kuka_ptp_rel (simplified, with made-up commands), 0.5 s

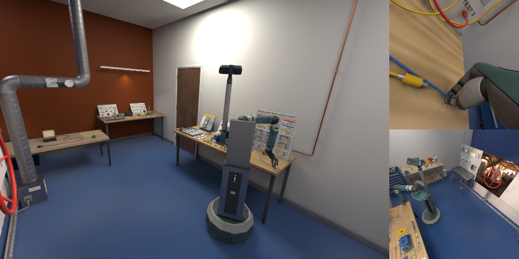R joints 68 80 105 -41 -13, 239 -426 796, -12 -6 -99, 54 -84 -2, 0, tips 15 39 125, 16 55 126, 6 44 74. Torso joints 855. Base. Camera -1689 20 1711, 92 27 -28, 29 -95 5

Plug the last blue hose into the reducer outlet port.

PTP_REL {A1 0.01, A2 -0.02, A3 -0.04, A4 0.06, A5 0.00}
SET_thumb({thumb_x 1.6, thumb_y 16.4, thumb_z -6.3})
SET_index({index_x 2.9, index_y -16.9, index_z -7.0})
SET_middle({middle_x 0.3, middle_y 0.1, middle_z -4.6})
